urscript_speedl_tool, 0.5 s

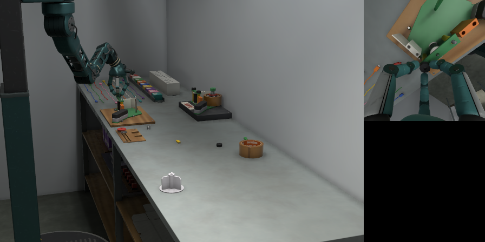R -334 626 2758, -1 100 -1, -84 -1 -55, 26, tips 0 -21 152, 19 11 152, -18 10 152. Base. Camera 1526, 0 27 96, 100 0 0

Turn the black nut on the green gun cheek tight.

speedl(in_tool([0.001, 0.001, 0.000, 0.01, 0.01, -0.76]), a=5)
rq_move(210)
set_thumb([0.000, 0.000, 0.000])
set_index([0.000, 0.000, 0.000])
set_middle([-0.003, -0.001, 0.000])
set_base([0.000, 0.000, 0.000])
